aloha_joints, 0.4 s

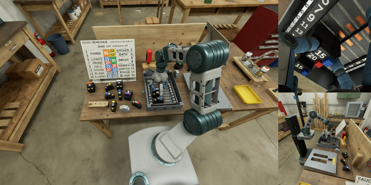R joints 64 -74 25 105 -6 61 111, 457 -66 96, -21 1 -98, -9 -100 1, 34, tips 0 -26 156, 98 0 155, 0 27 157, -98 0 155. Torso joints 575. Base. Head -9 55. Camera 11 152 736, 56 -9 -82, -16 -99 0
[1.110, -1.300, 0.440, 1.834, -0.101, 1.072, 1.939, 0.21, 0.000, -0.026, 0.156, 0.098, 0.000, 0.155, 0.000, 0.027, 0.157, -0.098, 0.000, 0.155, 0.575, 0.000, 0.000, 0.000, -0.160, 0.968]

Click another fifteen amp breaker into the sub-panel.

[1.108, -1.300, 0.463, 1.844, -0.095, 1.035, 1.934, 0.12, 0.000, -0.009, 0.148, 0.098, 0.000, 0.155, 0.000, -0.002, 0.141, -0.098, 0.000, 0.155, 0.575, 0.000, 0.000, 0.000, -0.160, 0.968]
